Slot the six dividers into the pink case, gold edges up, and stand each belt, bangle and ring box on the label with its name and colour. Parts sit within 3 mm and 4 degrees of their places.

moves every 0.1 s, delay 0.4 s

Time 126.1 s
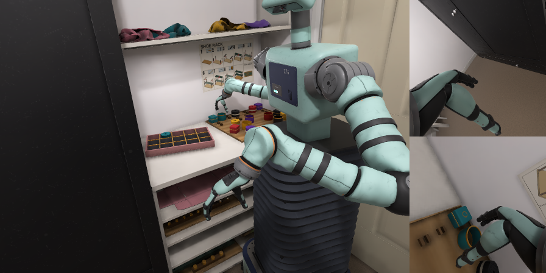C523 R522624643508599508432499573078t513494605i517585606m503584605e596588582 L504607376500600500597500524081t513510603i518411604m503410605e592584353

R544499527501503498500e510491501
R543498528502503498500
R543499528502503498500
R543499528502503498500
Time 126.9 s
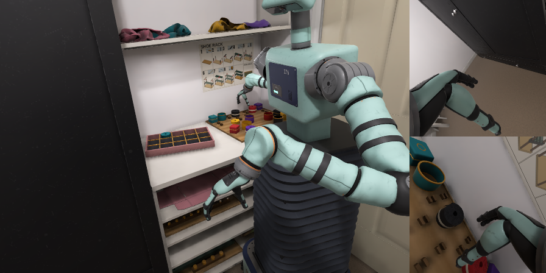C523 R560625669514598511438500578078t513494605i517585606m503584605e606578584 L504607376500600500597500524081t513510603i518411604m503410605e592584353

R529508519
R518508512500501499500
R509505505
R502501501
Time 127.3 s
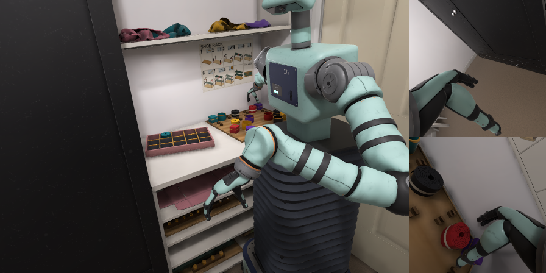C523 R579626682515598512441500581078t513494605i517585606m503584605e602574590 L504607376500600500597500524081t513510603i518411604m503410605e592584353

hold
hold
hold
hold
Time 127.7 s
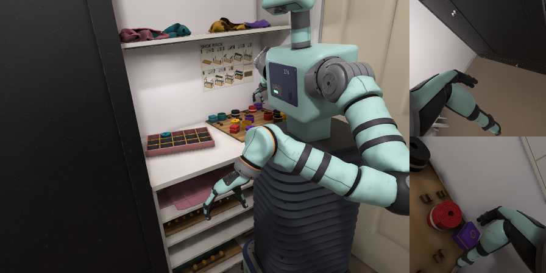C523 R587630687516598512442500581078t513494605i517585606m503584605e598573593 L504607376500600500597500524081t513510603i518411604m503410605e592584353

hold
R499498499
hold
hold
hold
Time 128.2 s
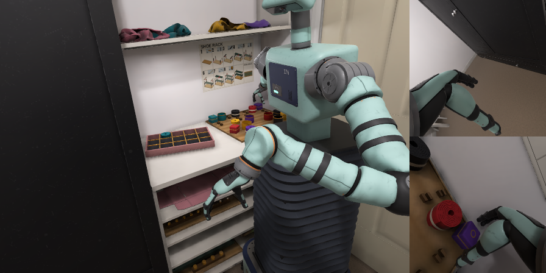C523 R586630687517598512442500581078t513494605i517585606m503584605e598573593 L504607376500600500597500524081t513510603i518411604m503410605e592584353

R502499505
R504500509
R502506506
R500511502501500499500
R500510500
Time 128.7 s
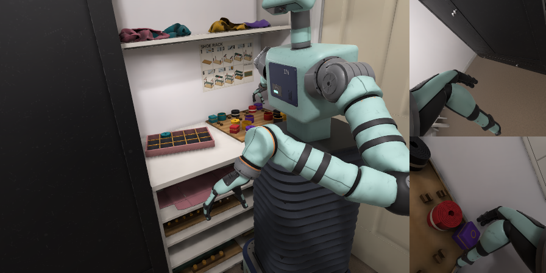C523 R587630687517598512442500581078t513494605i517585606m503584605e597572594 L504607376500600500597500524081t513510603i518411604m503410605e592584353

R501508499500500500500
R501504499
hold
hold
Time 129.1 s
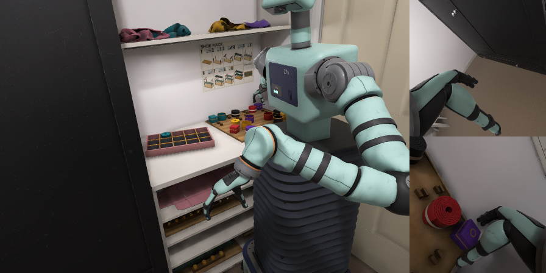C523 R587634689517598512442500581078t513494605i517585606m503584605e591572596 L504607376500600500597500524081t513510603i518411604m503410605e592584353

hold
Rt500505500i500495500m500494500
Rt500511500i500490500m500489500
R500499500t500511500i500490500m500488500
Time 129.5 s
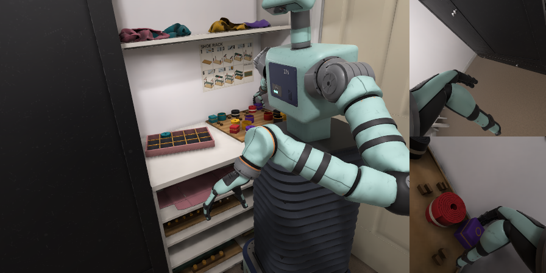C523 R587636689517598512442500581078t513494605i517585606m503584605e589572597 L504607376500600500597500524081t513510603i518411604m503410605e592584353

Rt500509499i500491499m500488500
Rt500510500i500490500m500488500
Rt500511500i500489500m500488500
Rt500511500i500490500m500495500
Rt500498500i500498500m501500500
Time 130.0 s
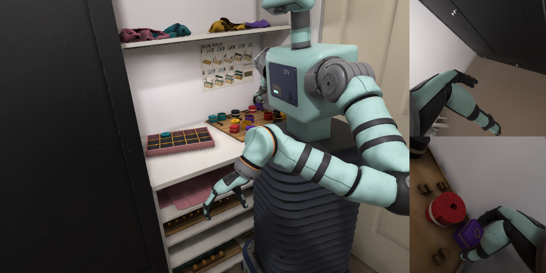C523 R587636689517598512442500581055t513505605i517573606m503572605e588571598 L504607376500600500597500524081t513510603i518411604m503410605e592584353

Rt500506499i500497499m500497499
Rt501514498i500492498m500494498
Rt501521496i500489498m500493498
R500498499i500489498
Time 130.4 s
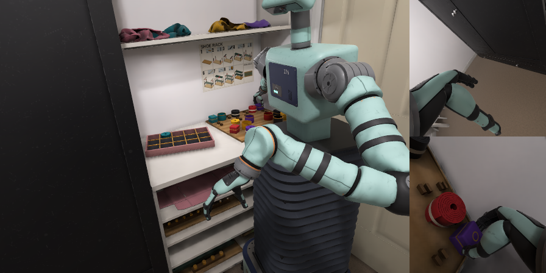C523 R587636689517598512442500581043t513510605i517566606m503565606e588571598 L504607376500600500597500524081t513510603i518411604m503410605e592584353

Rt501520496i500487498m500492498
Rm500491498
hold
hold
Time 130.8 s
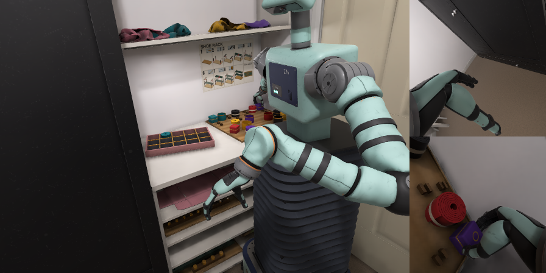C523 R587636689517598512442500581041t513511604i518565605m503564605e588571597 L504607376500600500597500524081t513510603i518411604m503410605e592584353

R500489500
R500479499
R499469497
R497462494500499500500
R487466481500495500500
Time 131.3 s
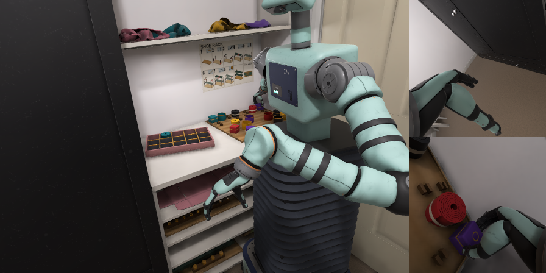C523 R587634689517598512442500581040t513511604i518565605m503564605e590571597 L504607376500600500597500524081t513510603i518411604m503410605e592584353

R477476468500491500500e533506475
R471487460500490501500
R469494458500490501500
R469498458499489501500
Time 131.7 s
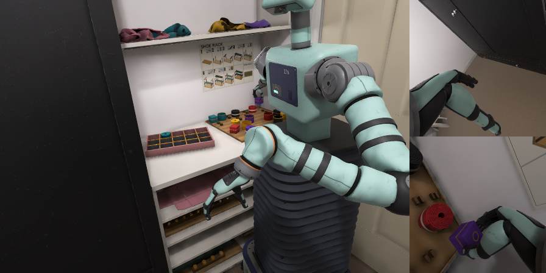C523 R585620686517598513439500579040t513511604i518565605m503564605e603569591 L504606376500600500597500524081t513510603i518411604m503410605e592584353

R469500458499489501500
R468499459499489501500
R468499459499489500500
R468499458499489500500e506508486
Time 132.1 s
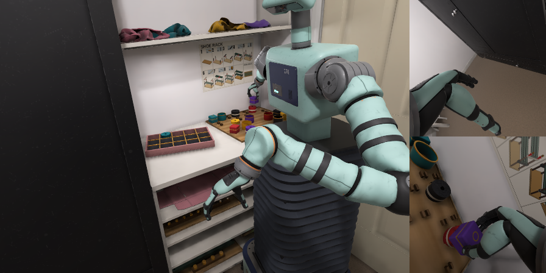C523 R572617668515598516428500569040t513511604i518565605m503564605e614573580 L505607376500600500597500524081t513510603i518411604m503410605e592584353

R468499458499489501500
R468500459499489501500
R469500459500489500500
R469499459500489500500
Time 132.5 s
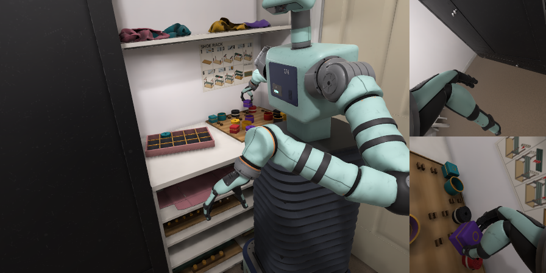C523 R558617649512598518418500557040t513511604i518565605m503564605e618576573 L504607376500600500597500524081t513510603i518411604m503410605e592584353

R468499459499489501500e495509496
R468500459499489501500e494510497
R468499459499489500500e492510500
R469499459499489500500
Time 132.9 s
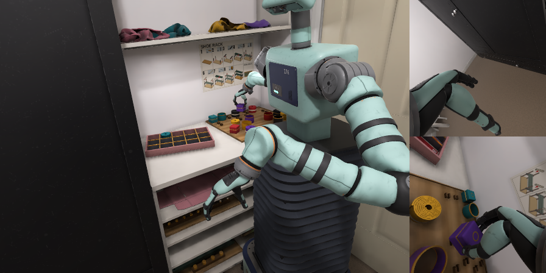C523 R544617630509598520409500542040t513511604i518565605m503564605e619579570 L504607376500600500597500524081t513510603i518411604m503410605e592584353

R469499460499489500500
R468499459500489500500
R469499459500489500500
R469499460499489501500e479515505
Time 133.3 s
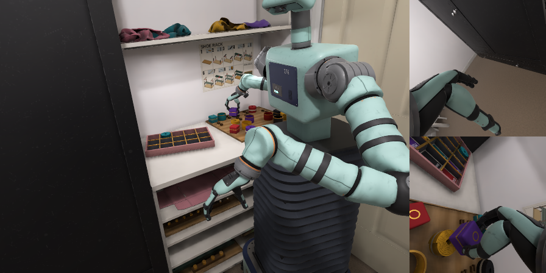C523 R530617612506598521404500527040t513511604i518565605m503564605e616584569 L504607376500600500597500524081t513510603i518411604m503410605e592584353

R469499460499489501500e476516505
R469499459499489500500e473515507
R470499459499490500500e470515507
R470500460500490500500e467516505
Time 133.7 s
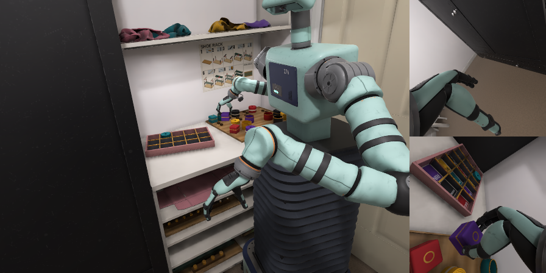C523 R516617593502598522401500511040t513511604i518565605m503564605e608589571 L504607376500600500597500524081t513510603i518411604m503410605e592584353

R470502461500490500500e465517502
R470505461499491500500
R473507464499493500500
R480508473499495501500
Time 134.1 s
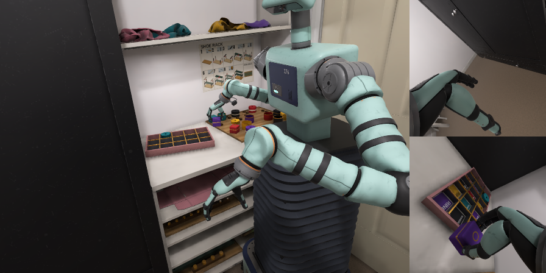C523 R502618575499598522400500495040t513511604i518565605m503564605e595596574 L504607376500600500597500524081t513510603i518411604m503410605e592584353

R488508482
R495504492500499500500
hold
hold
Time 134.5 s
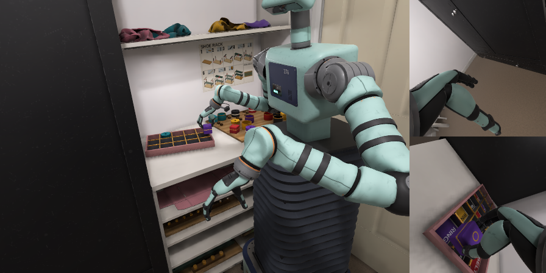C523 R490621559497598521401500484040t513511604i518565605m503564605e581603572 L504607376500600500597500524081t513510603i518411604m503410605e592584353

hold
R501499500
R501499500500498501500
R501500501500496501500
R501505501501495500500
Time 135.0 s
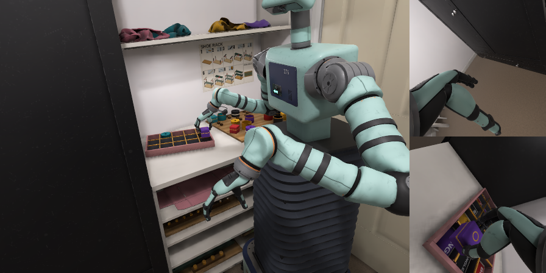C523 R489623557497598521401500483040t513511604i518565605m503564605e579604570 L504607376500600500597500524081t513510603i518411604m503410605e592584353

R501511501501495500500
R501516501
R502519500
R501516500
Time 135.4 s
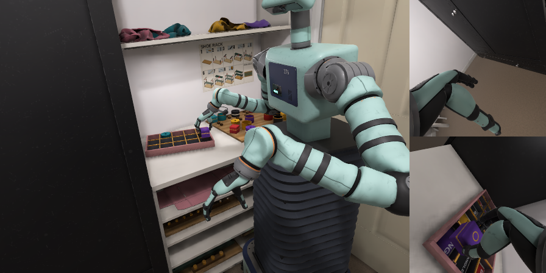C523 R489624557495598522402500478040t513511604i518565605m503564605e580603572 L504607376500600500597500524081t513510603i518411604m503410605e592584353

R501512500
R501506500
hold
R501499501
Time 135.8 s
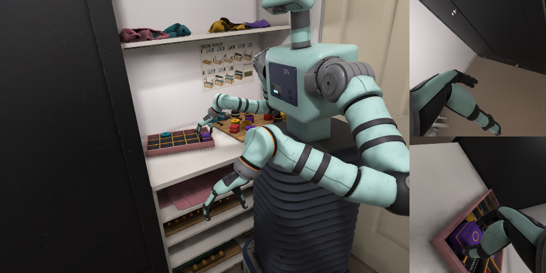C523 R489632557494597522403500476040t513511604i518565605m503564605e583604570 L504607376500600500597500524081t513510603i518411604m503410605e592584353

hold
hold
hold
hold
hold
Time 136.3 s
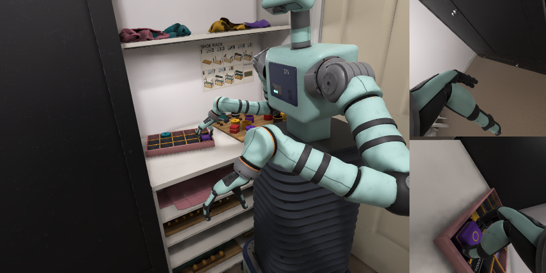C523 R489634557494597522403500476040t513511604i518565605m503564605e584604569 L504607376500600500597500524081t513510603i518411604m503410605e592584353

hold
R501499500t501510499i499494499m500496499
R501500500t500501500i500499500m500499500
Rt500499500i500501500m500501500
Rt500499500i500502500m500502500
Rt500498500i500502500m500503500
R501497501t500497500i500503500m500503500
R502490501t500492500i500508500m500509500
R504483503500502500500t500495500
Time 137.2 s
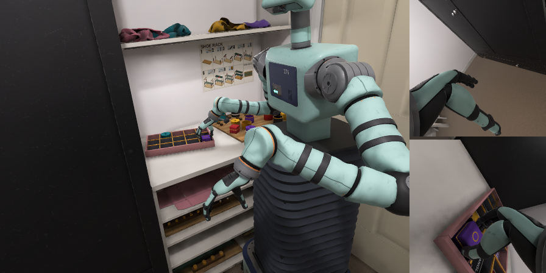C523 R489635557494597522403500476044t513509604i518566605m503565605e584604569 L504607376500600500597500524081t513510603i518411604m503410605e592584353

R512482511498508500500t500497500i500505500e509499497
R521485517496513500500
R526489521496516500500t500501500
R528494523496517499500
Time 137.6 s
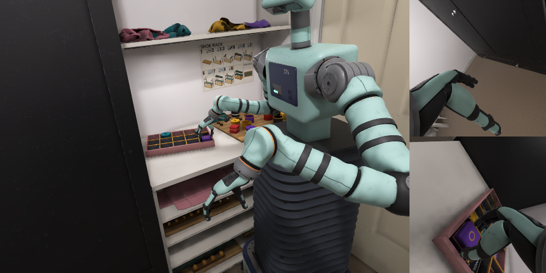C523 R490631558495597522403500477057t513504604i518573605m503573605e584603570 L504607376500600500597500524081t513510603i518411604m503410605e592584353

R528497523495518500500
R528498523495518500500
R528499523496518500500
R529500524496518501500
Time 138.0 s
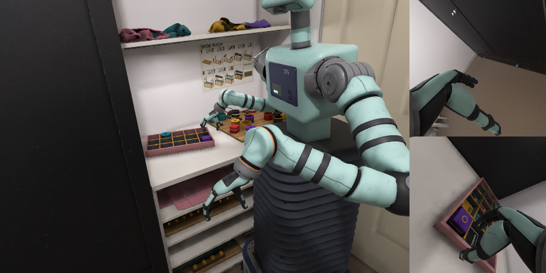C523 R500627567500599516400500500058t513504604i518574605m503575605e594601567 L504607376500600500597500524081t513510603i518411604m503410605e592584353

R530501525496517501500e528484493
R531501525496517501500e527480496
R532502527496517502500e528477496
R532504527497516502500e527476496
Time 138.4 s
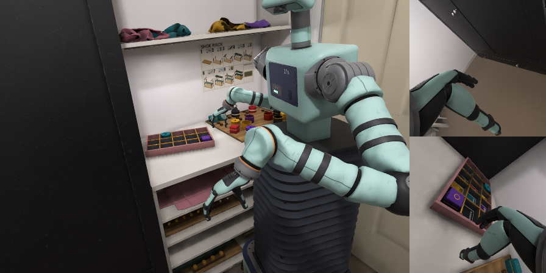C523 R513626577502600508404500528058t513504604i518574605m503575605e606597561 L504607376500600500597500524081t513510603i518411604m503410605e592584353

R527505521498511501500
R519505515499506501500
R509503508499503500500
hold
